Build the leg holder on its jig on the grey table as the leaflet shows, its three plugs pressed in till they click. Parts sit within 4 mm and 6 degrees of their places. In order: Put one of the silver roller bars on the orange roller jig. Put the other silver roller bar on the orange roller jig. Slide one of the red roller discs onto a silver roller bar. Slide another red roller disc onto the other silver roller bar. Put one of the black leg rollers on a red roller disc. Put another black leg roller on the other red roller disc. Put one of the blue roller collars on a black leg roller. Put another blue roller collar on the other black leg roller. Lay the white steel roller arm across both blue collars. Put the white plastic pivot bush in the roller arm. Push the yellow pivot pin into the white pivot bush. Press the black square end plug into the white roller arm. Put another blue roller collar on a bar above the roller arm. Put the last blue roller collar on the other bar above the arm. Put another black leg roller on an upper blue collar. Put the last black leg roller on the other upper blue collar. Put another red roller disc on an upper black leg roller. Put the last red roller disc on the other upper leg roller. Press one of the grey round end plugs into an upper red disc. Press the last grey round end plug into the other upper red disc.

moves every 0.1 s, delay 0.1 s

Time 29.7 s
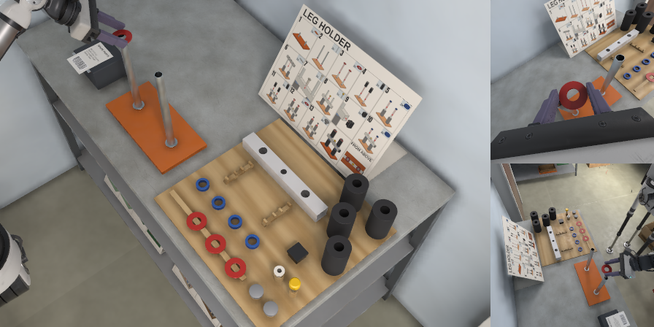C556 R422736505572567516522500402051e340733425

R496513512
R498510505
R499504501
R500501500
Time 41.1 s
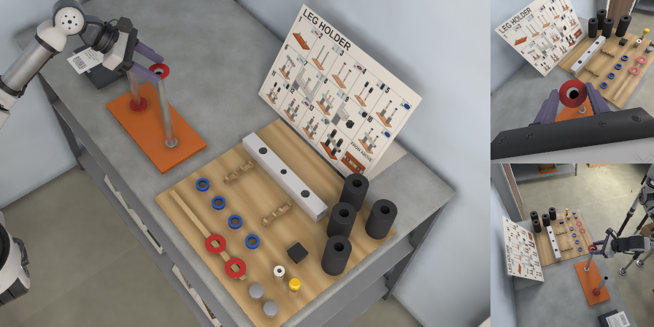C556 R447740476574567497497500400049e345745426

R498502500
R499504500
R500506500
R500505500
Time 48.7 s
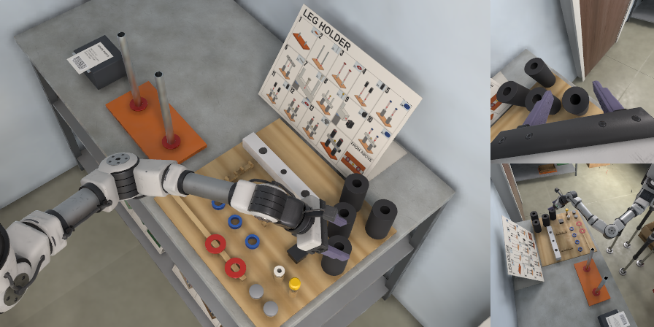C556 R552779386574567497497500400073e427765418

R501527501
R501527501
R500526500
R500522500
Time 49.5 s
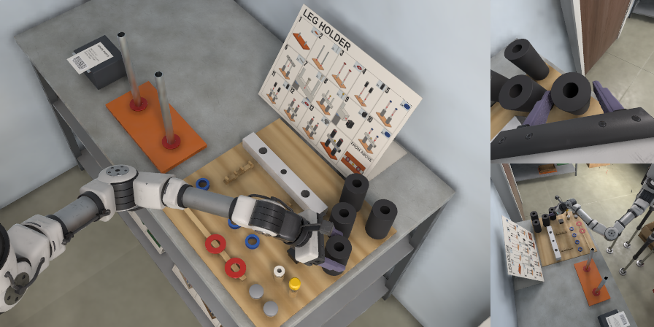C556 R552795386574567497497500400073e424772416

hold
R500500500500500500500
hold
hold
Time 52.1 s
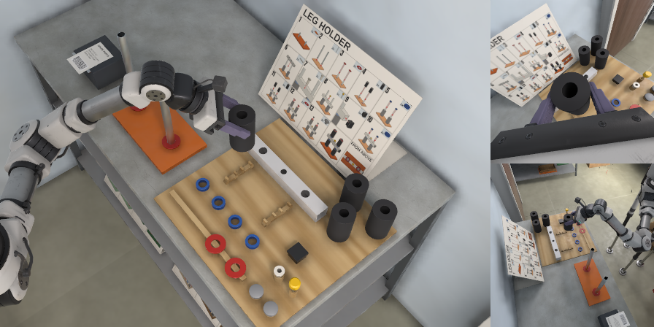C556 R493740444574567508510500401057e376753434

R462477538500497500500
R462477538
R462478538500498500500
R462479538500498500500
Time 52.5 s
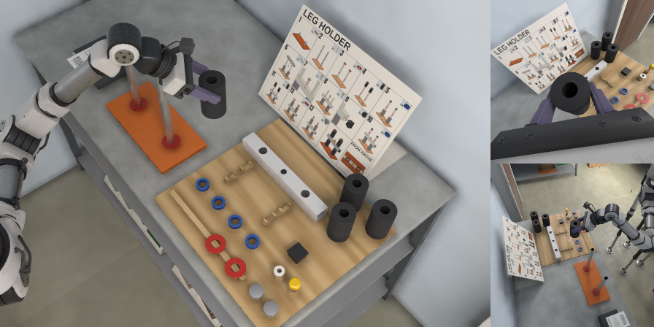C556 R477730460574567510514500401057e367748433

R461480538500497500500
R460481538
R460482538500498500500
R459483538500498500500
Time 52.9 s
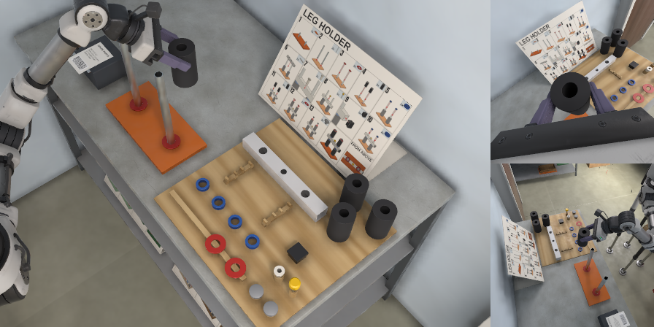C556 R460722476574567512517499401057e360743432

R459485538501498500500
R458487539501498500500e493488499
R458490539500498500500
R457494539500498500500
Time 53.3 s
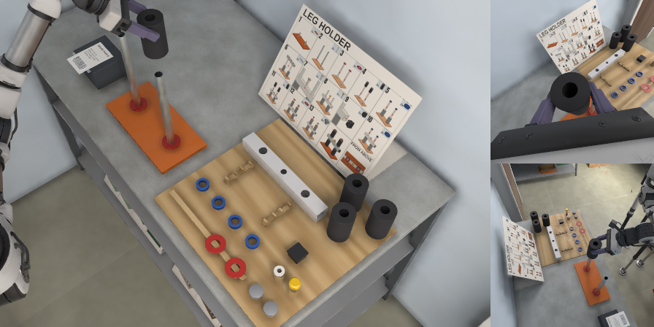C556 R442716493573567514519499402057e356737432

R457498538500497500500
R459505534
R464512530
R476517521501499501500
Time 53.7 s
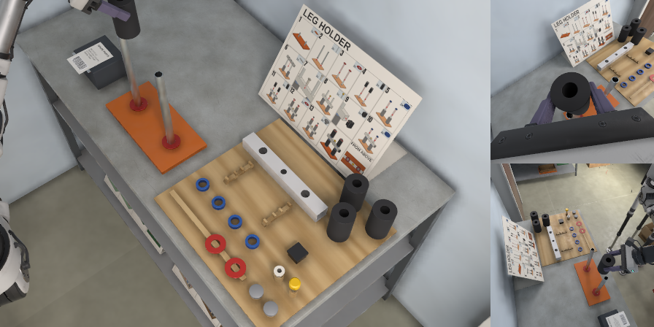C556 R424718507573566515521499402057e354733431

R487518511
R496512504500499500500
R499504501
hold
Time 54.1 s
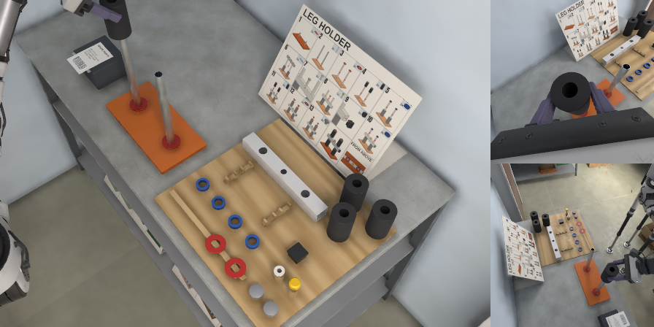C556 R421723510573567516522500403057e353735431

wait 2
R501500500
R501501500
R501503500
R500505500
R500505501
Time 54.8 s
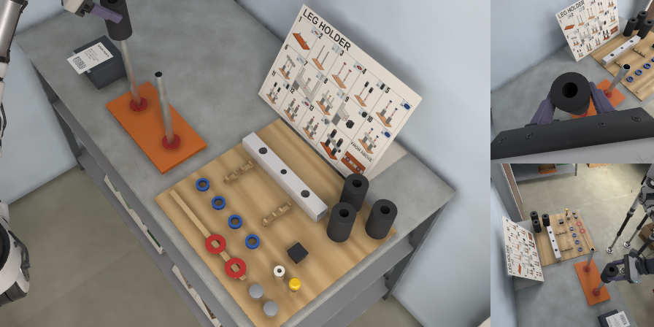C556 R421724510573567516522500402057e353736431

R500505500
R500505500
R499504500
R500502500
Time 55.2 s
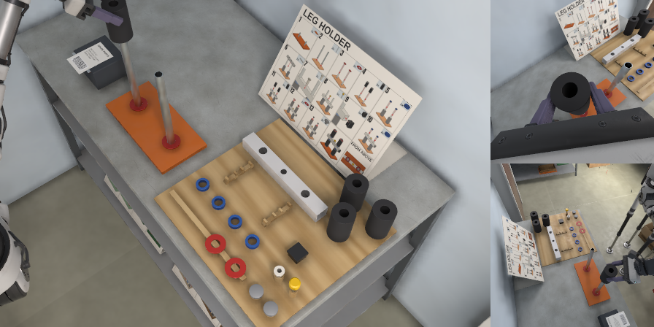C556 R421726510573567516522500403057e352737430

hold
hold
R500512500
R500525500
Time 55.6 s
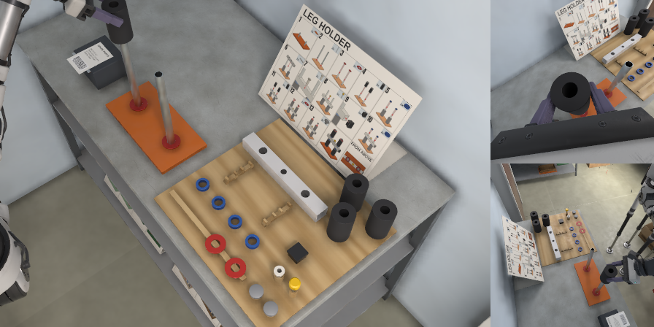C556 R421728510573567516522500403057e352739430

R500537501
R500542501
R500545500
R500545500e499532492
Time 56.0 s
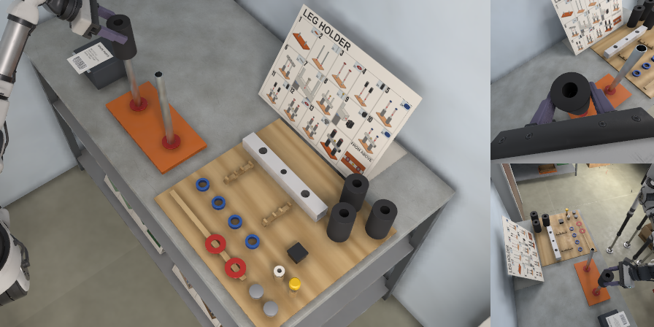C556 R421746510573567516522500403057e350750428

R500545500
R500545501501500500500
R499546501
R500546501
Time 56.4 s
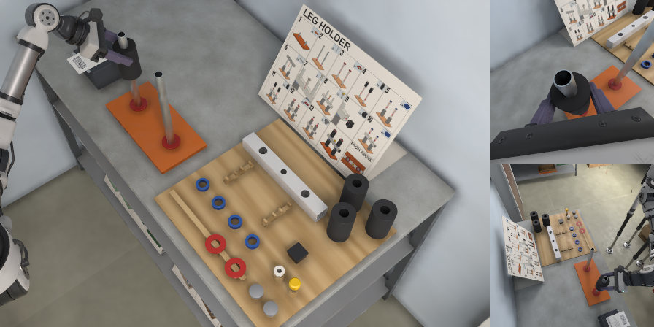C556 R421765510573566517522500402057e349763424

R500546501
R500545501
R500542501
R500536501
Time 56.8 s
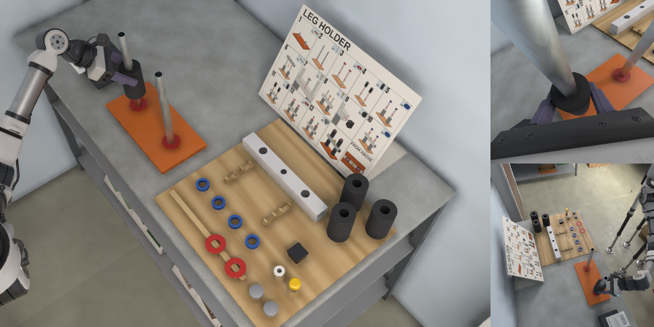C556 R421784510573566517522500402057e350772420

R500526501
R500516501
R500507501
hold
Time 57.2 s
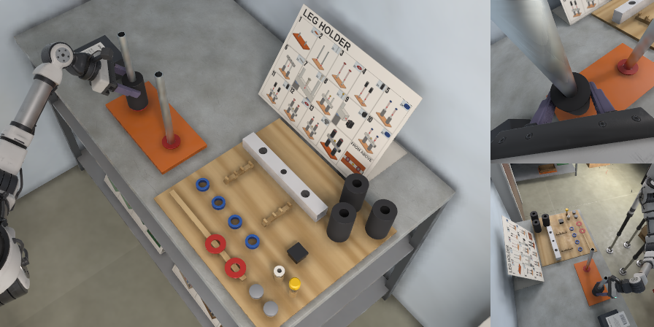C556 R421792510573566517522500402057e351776418

hold
R500500501500500500514
hold
hold
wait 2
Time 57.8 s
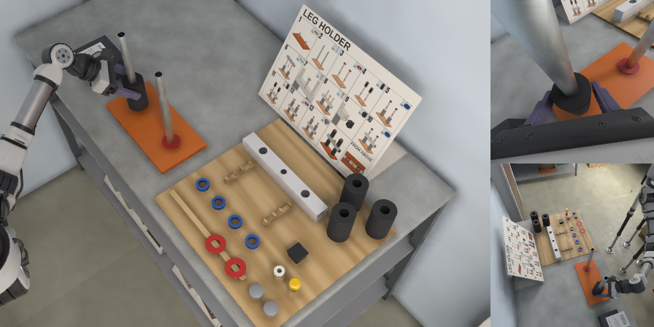C556 R421792510573566517522500402071e351776418

hold
hold
hold
R488494498
R477489494
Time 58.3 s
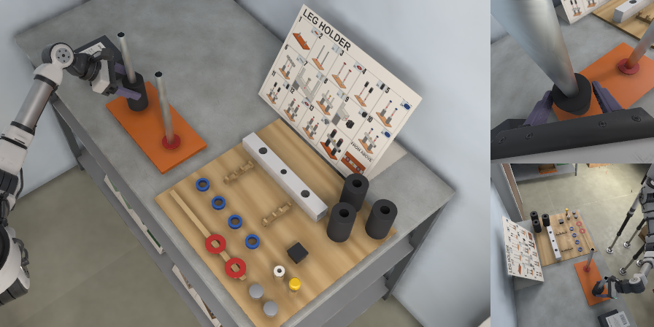C556 R420791510573566516522500402071e350776418

R472485490
R476485486500501500500
R486483476
R497482466500502500500
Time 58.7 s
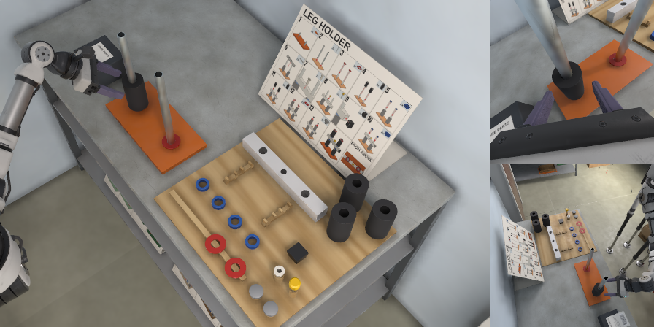C556 R410784504573566516522500402071e342777413

R509482458500502500500
R518483454500502500500e496517485
R527485453499503500500
R532487454499503500500
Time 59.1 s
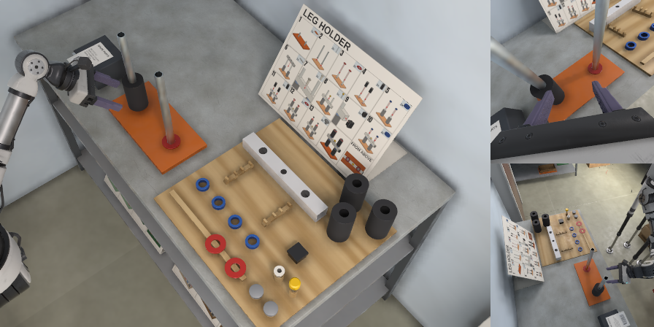C556 R417777485573566515519501402071e340783406

R535489456
R538491458500502500500
R540492460500503500500
R542493461499503500500
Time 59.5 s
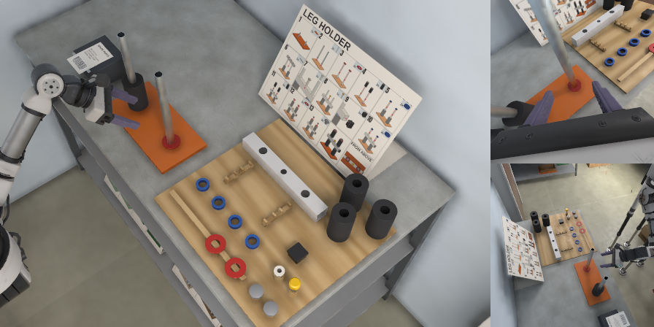C556 R432773467574567513516501401071e342787405

R543494463499503500500
R544495465
R545496467500502499500
R546496468500503500500
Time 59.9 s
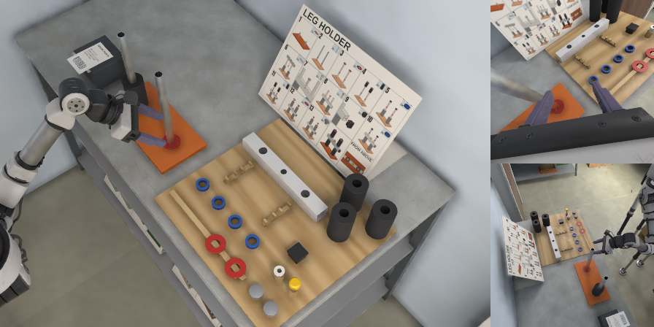C556 R451770452574567510513500401071e349788408

R547496470500503500500
R548497471e529497515
R549498472500502499500
R549498473500503499500
